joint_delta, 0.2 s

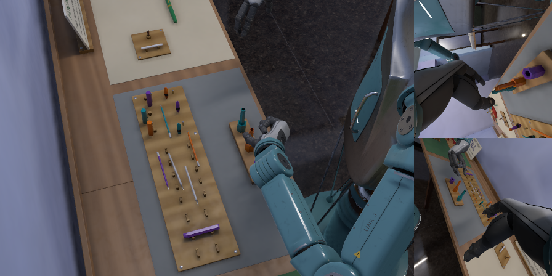R joints 41 52 -30 116 80 -78 -22, 431 -215 205, 1 0 -100, 42 91 0, 96, tips 15 -12 123, 21 106 124, 4 106 125. L joints 25 57 -53 125 90 -29 -111, 359 82 128, 66 -50 -57, 56 82 -7, 24, tips 15 -19 124, 15 -74 126, 6 -44 74. Torso joints 356. Base. Camera 285 791 1097, 15 -55 -82, -96 -27 0

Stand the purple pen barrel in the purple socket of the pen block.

L514536523476562469600500t500500500m500500500 B500500500
